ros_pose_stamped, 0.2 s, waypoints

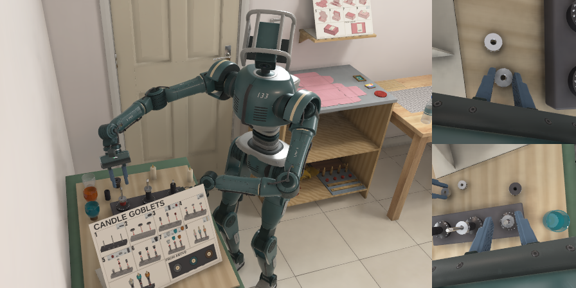R 664 -204 1023, 18 46 -87, 93 -37 -1, 38. L 529 6 883, 40 -31 -86, -60 -80 1, 30. Base. Camera 1420 933 2115, -63 -54 -56, -67 75 3
right_pose: {position: {x: 0.6640, y: -0.2037, z: 1.0228}, orientation: {x: -0.802, y: -0.540, z: -0.209, w: 0.144}}
right_gripper: {position: 0.0378}
left_pose: {position: {x: 0.5288, y: 0.0059, z: 0.8835}, orientation: {x: 0.916, y: -0.303, z: 0.247, w: 0.088}}
left_gripper: {position: 0.0297}
base: {forward: 0.0000, left: 0.0000, turn_left: 0.000}

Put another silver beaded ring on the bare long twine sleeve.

right_pose: {position: {x: 0.6637, y: -0.2035, z: 1.0225}, orientation: {x: -0.800, y: -0.544, z: -0.209, w: 0.144}}
left_pose: {position: {x: 0.4969, y: -0.0193, z: 0.9436}, orientation: {x: 0.901, y: -0.345, z: 0.244, w: 0.099}}
left_gripper: {position: 0.0205}
base: {forward: 0.0002, left: 0.0003, turn_left: 0.000}
